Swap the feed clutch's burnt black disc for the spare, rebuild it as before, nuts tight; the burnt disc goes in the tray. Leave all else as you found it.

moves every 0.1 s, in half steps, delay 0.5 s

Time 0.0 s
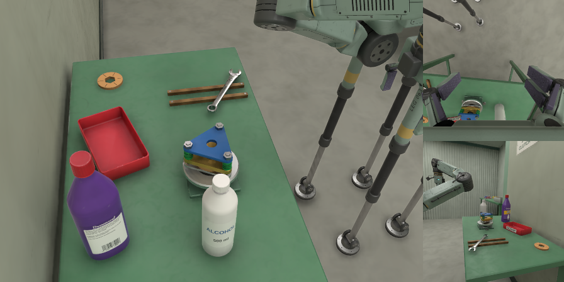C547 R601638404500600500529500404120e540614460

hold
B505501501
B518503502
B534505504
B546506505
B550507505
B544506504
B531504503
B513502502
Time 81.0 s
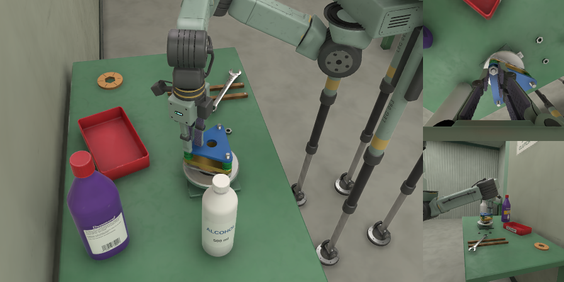C547 R493668409500600500546500589017e507625497

R497500505500386500500
R497500505500386500500e501500506
R496500502500388500500e502496504
R494500501498390499500
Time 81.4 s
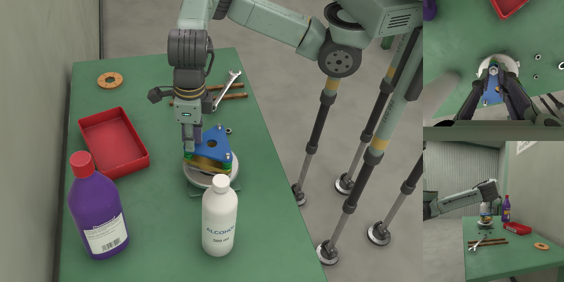C547 R493668410500600500503500600017e506627497

R494500501498388499500e501500503
R496500499498386499500e502496501
R494500498500388500500
R495500497500386500500e501498498
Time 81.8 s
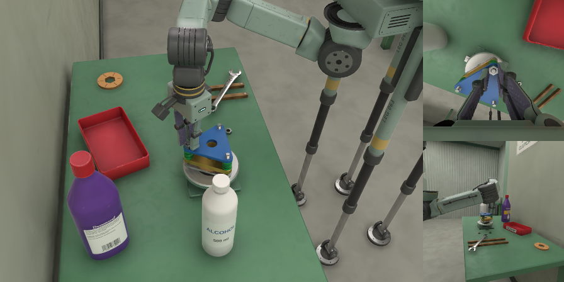C547 R493668411500600500430500571017e505629497

R495500497498390499500
R496500495498388499500e501494496
R497500493500386500500e501494496
R499500494500388500500
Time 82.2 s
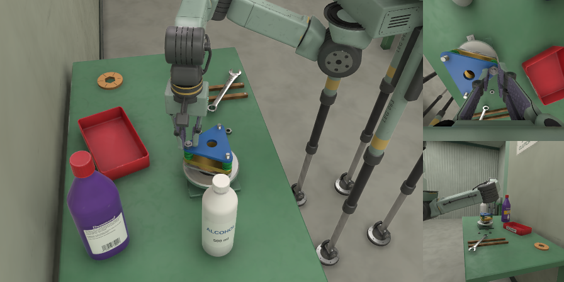C547 R492668411500600500400500498017e506629498

R500500493500388500500e501498496
R502500494500386500500
R502500494500386500500e496508495
R503500495500388500500e499496497
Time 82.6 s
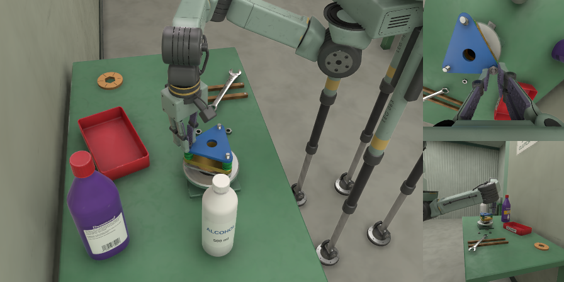C547 R490668411500600500433500426017e505629497

R503500495501388498500e501494496
R505500496501388498500
R505500496501390498500
R507500497500404500500
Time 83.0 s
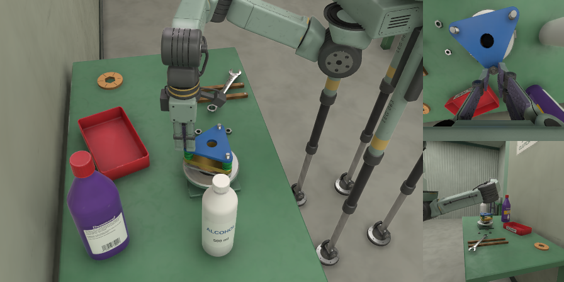C547 R490668410499600500507500400017e505629496

R506500499500426500500
R503500499500458500500
R502500501
hold
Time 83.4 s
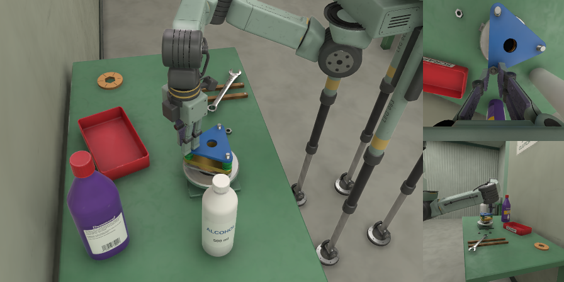C547 R491668408500600500577500436017e505630495

hold
R502500501501506498510
R500500500501516498500
R499500502500534500500
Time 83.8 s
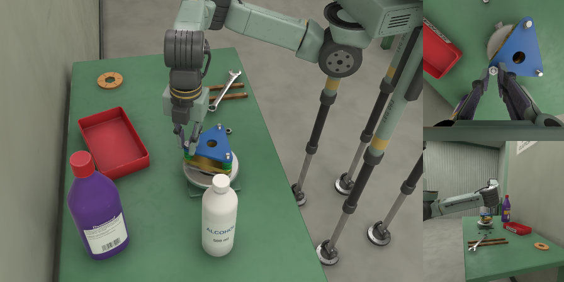C547 R491668408499600500597501475017e503634494

R496500502500554500500
R498500503500580500500
R498500503500600500500
R497500505500608500500
R497500505500612500500
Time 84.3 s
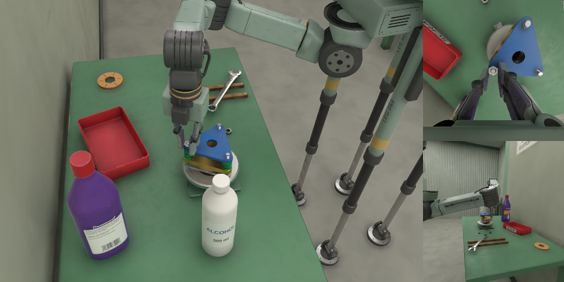C547 R491668408500600500596500471021e503633494

R498500503500610500500e514468512
R499500504500612500500
R501498506500610500500
R501500506500612500500
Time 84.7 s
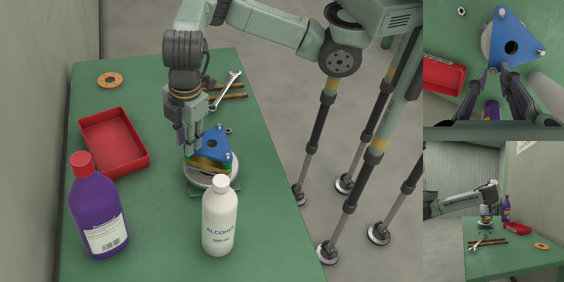C547 R491668409500600500568500427027e505630495

R502500504499612502500e504492508
R504500505500610500500
R505500503500610500500e499504504
R505500503500612500500
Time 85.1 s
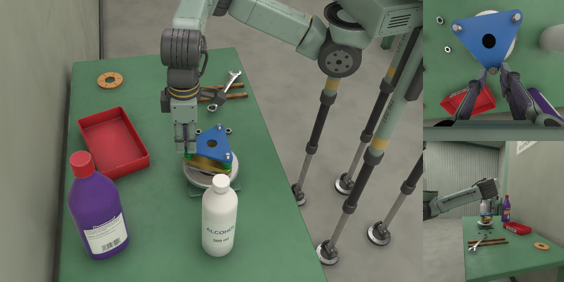C547 R490668410500600500494500400027e507624497

R504500501500610500500e501502503
R504498501500612500500e500502500
R505500496500610500500e496508499
R504500498500612500500e498502499
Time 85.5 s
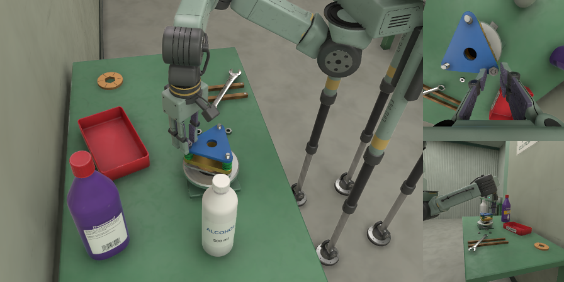C547 R491668411500600500424500435027e509620498

R504500498500612500500e501496498
R504500498500610500500e499500497
R503500495500610500500
R503502495500612500500e499502494
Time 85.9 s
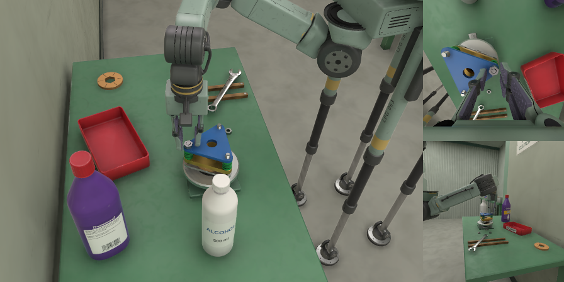C547 R492668411500600500400500510027e509620499

R501500496500610500500e499502494
R499500494500612500500e495510494
R499498494500612500500e499498494
R499500494500608500500e498502496
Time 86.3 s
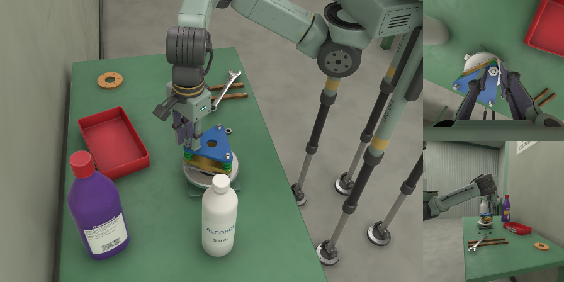C547 R493668411500600500437500578027e509620499

R498500496500594500500e496506495
R497500498500572500500
R498500499500542500500
hold
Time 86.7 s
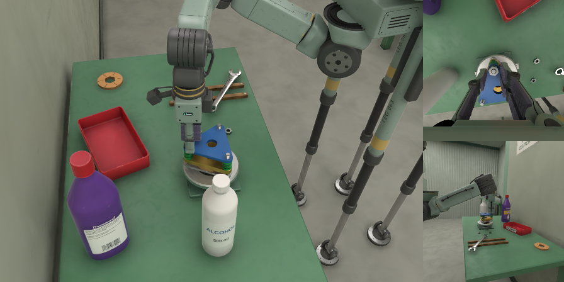C547 R493668409500600500513500599027e509620498

hold
hold
R500500500500494500485
R502500501500486500500
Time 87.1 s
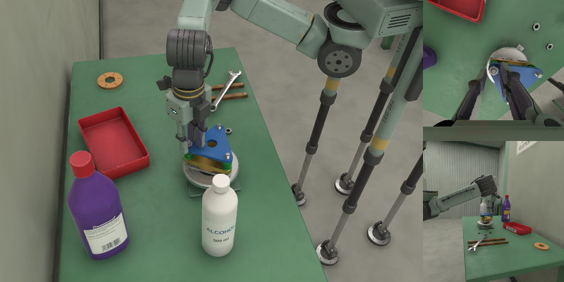C547 R493668409500600500572500570027e509620497

R502500501500466500500
R502500501500446500500
R502500504500422500500
R502500504500402500500
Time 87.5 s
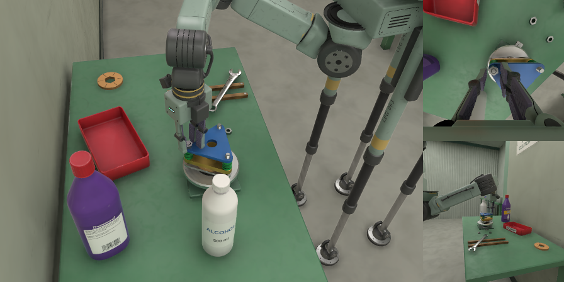C547 R493668409500600500576500564027e509620497

R501500506500390500500e485538497
R499498504500390500500
R499498504500390500500e496512499
R498498503500390500500e501500503
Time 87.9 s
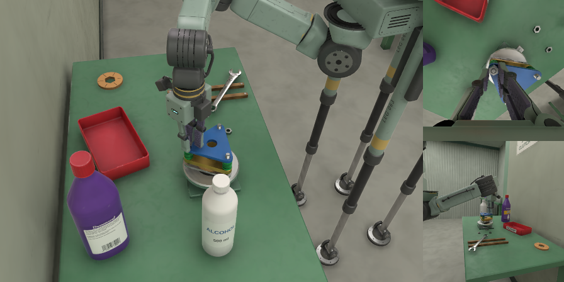C547 R493668409500600500559500580018e508621497

R498498503500390500500
R496498502500390500500e502496504
R496498502500390500500
R494496501500388500500e500502500
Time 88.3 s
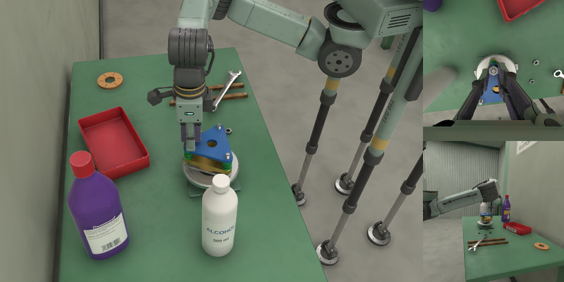C547 R493668410500600500489500599017e506628497

R496496499498390499500e502494501
R496496499498390499500
R495496497500388500500e501496498
R495496497500388500500e502494497
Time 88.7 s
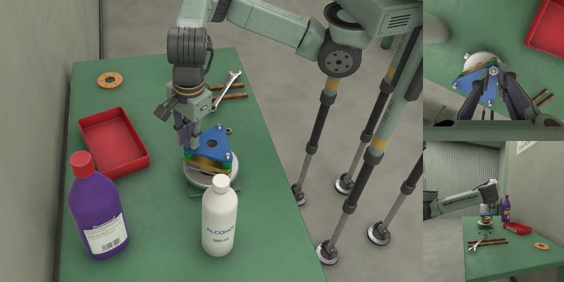C547 R493668411500600500422500563017e505629497

R496496495498390499500
R498496496498388499500e501494498
R499496494498390499500
R499496494500388500500e501496496
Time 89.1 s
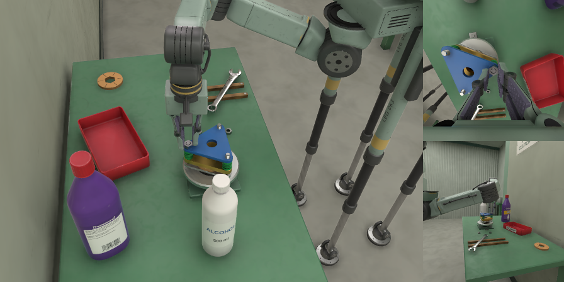C547 R491668411500600500401500487017e505629498

R502496494498388499500e502492497
R502496494498388499500
R503496495498388499500e496508495
R503496495500388500500e501496496
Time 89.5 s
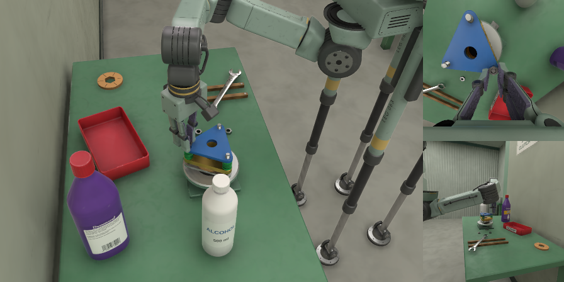C547 R490668411500600500440500420017e505629497

R505496496500388500500
R505496496500392500500
R504496498500406500500
R504496498500428500500
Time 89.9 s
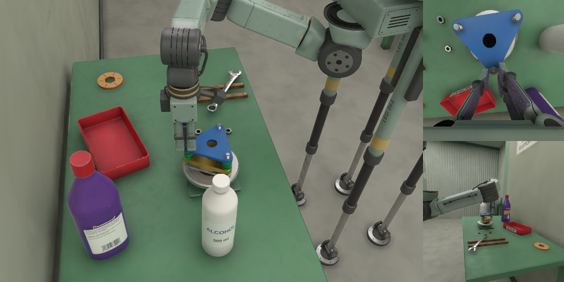C547 R490668409500600500515500401017e505629496

R503496499500458500500
hold
hold
hold
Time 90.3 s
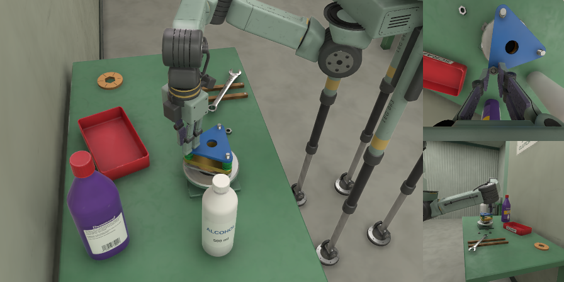C547 R491668409500600500581500442017e504630495

R500496500500506500510
R500496500500514500500
R499496502500534500500
R499500502501554498500e507482505
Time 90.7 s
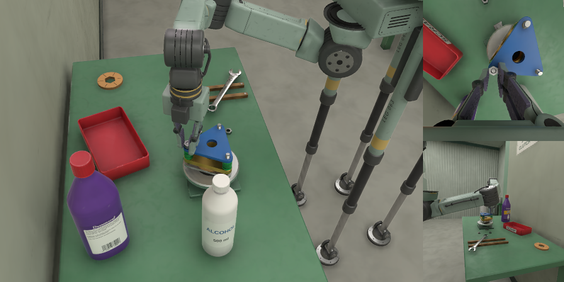C547 R491668408500600500596500472017e504633494

R496502502501580498500
R496502502500598500500
R497500505500610500500
R498500506500612500500
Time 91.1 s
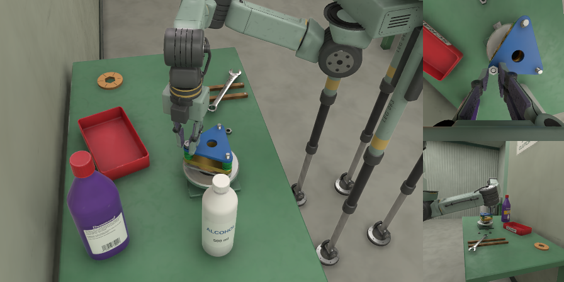C547 R491667408499600500595501468023e504632494

R498500506500610500500
R499502504499610502500
R501500506500612500500
R502500504500610500500e507486507
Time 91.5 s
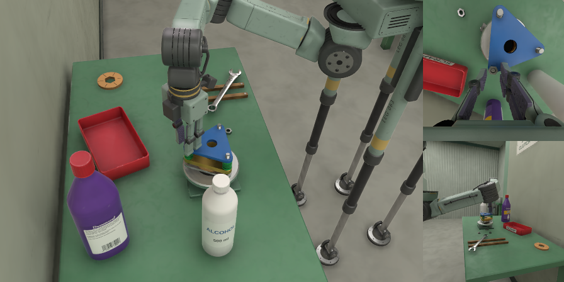C547 R491667409500600501566500424027e505628495

R502500504500612500500
R502502504500612500500e501500506
R505500503500610500500e499504504
R506502502500610500500e497510505
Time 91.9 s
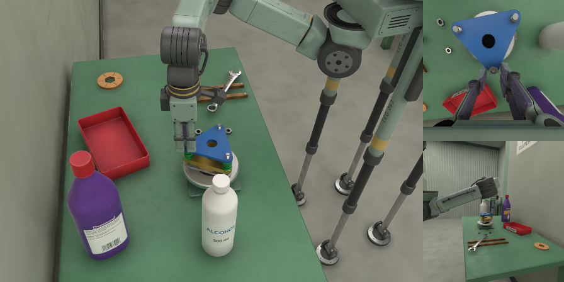C547 R490667410500600500491500400027e508622497

R504500501500612500500e499502502
R504500501500612500500e502496501
R504500501500610500500e500500500
R506500499500612500500e500500500
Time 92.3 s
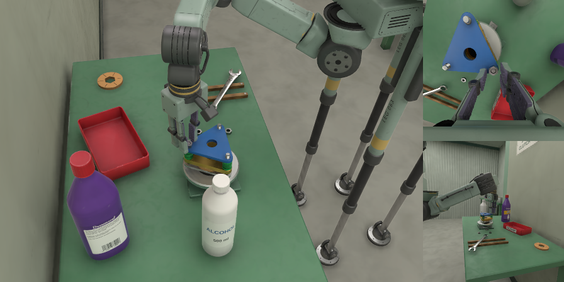C547 R491667411500600500422500437027e509619498

R505500496500610500500e497506498
R503500495500610500500
R503502495500610500500e499500494
R501500496500610500500e501498496
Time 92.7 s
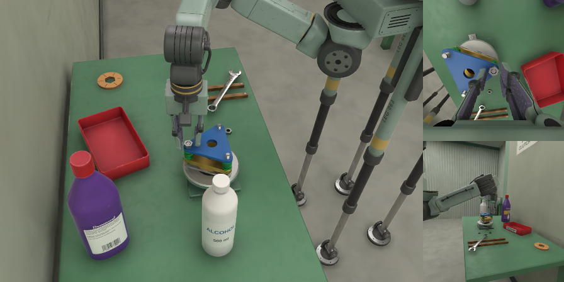C547 R492668411500600500401500511027e509620499

R501500496500610500500e497504493
R501498496500610500500e499498494
R499500494500610500500e496506495
R496500495500606500500e497504493
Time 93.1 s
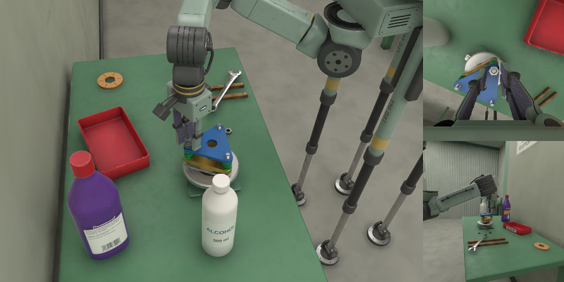C547 R493668410500600500439500580027e509620499

R498502496500594500500
R499500497500574500500
R498500499500540500500
R500500500500516500500
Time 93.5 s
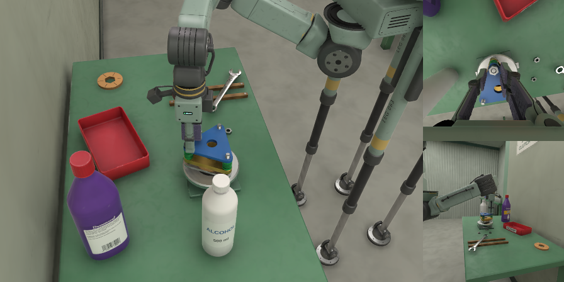C547 R493668409500600500515500599027e509620498

R500500500
hold
R500500500500498500485
R500500500500494500500
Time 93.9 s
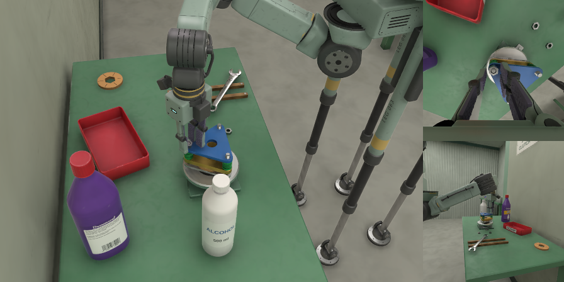C547 R493668409500600500573500568027e509618497

R500500500500486500500
R502500501500466500500
R501500503500446500500
R502498504500420500500
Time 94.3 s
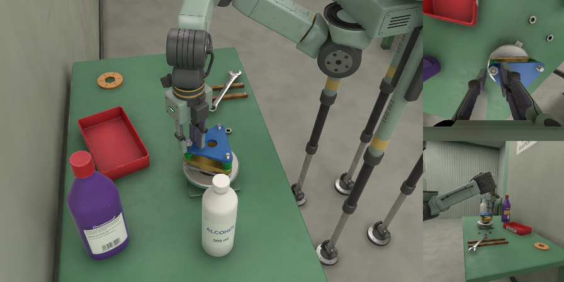C547 R493668409500600500578500563027e510618497

R502498504500402500500e484536499
R501498506500392500500
R499498504500390500500
R499498504500388500500
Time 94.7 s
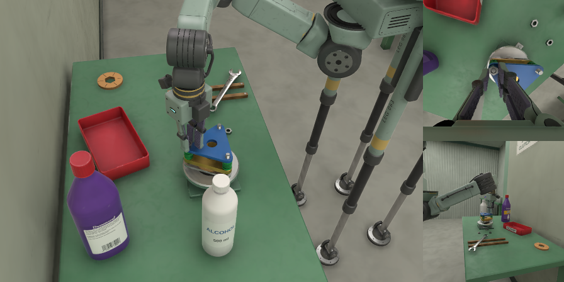C547 R493668409500600500570500572017e509619497

R498498503500390500500e496514499
R498498503500392500500e501500503
R495498504500390500500e501500503
R496498502500388500500e503492502
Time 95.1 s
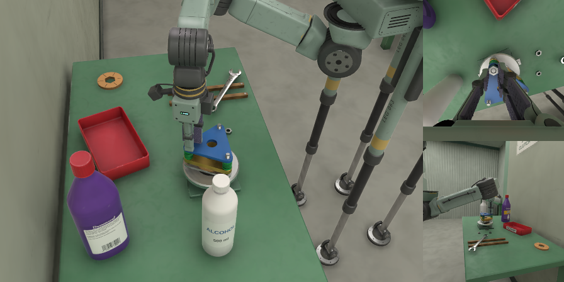C547 R493668410500600500511500599017e507625497

R494496501500388500500
R496496499500390500500e500498500
R494496498498390499500e502494501
R495496497498390499500
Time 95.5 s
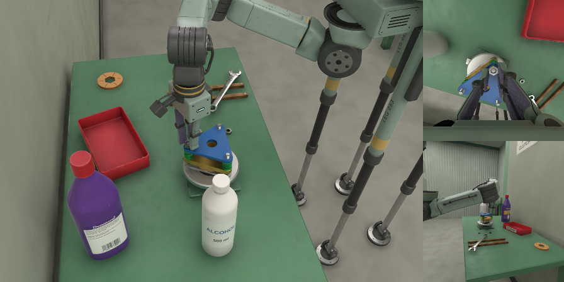C547 R493668411500600500437500578017e505629497

R495496497498388499500e501496498
R496496495498390499500
R498496496497388501500e499500497
R499496494497388501500e502492497
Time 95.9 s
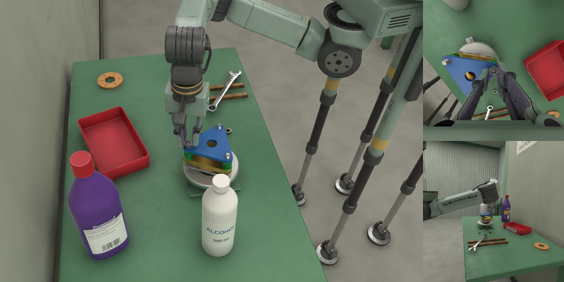C547 R492668411500600501400500507017e505629497

R499496494500388500500
R500496493500388500500e497506491
R502496494498392499500e501494496
R503496495498388499500
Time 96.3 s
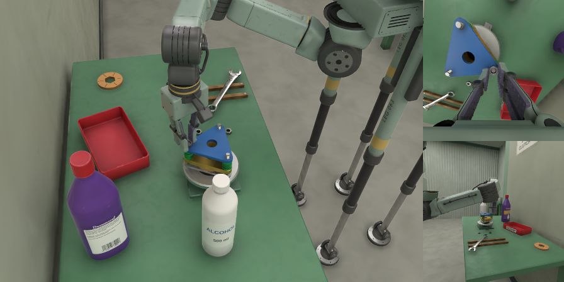C547 R491668411500600500425501434017e505629497

R503496495500388500500e501496496
R505496496500388500500e502494497
R505496496500394500500
R504496498500408500500
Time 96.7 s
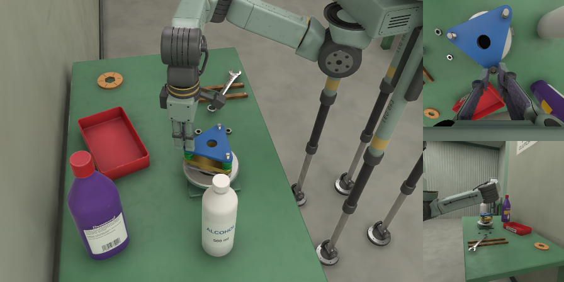C547 R490668410500600500495500400017e505629496

R504496498501426498500
R503496499501458498500
hold
R502496501498498499500
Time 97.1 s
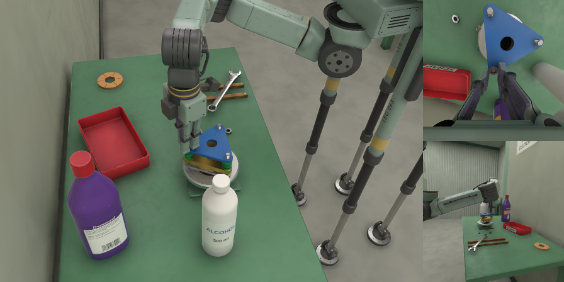C547 R491667409500600500568500427017e505628495

hold
R502496501500500500500
R500496500500502500510
R500496500500506500500
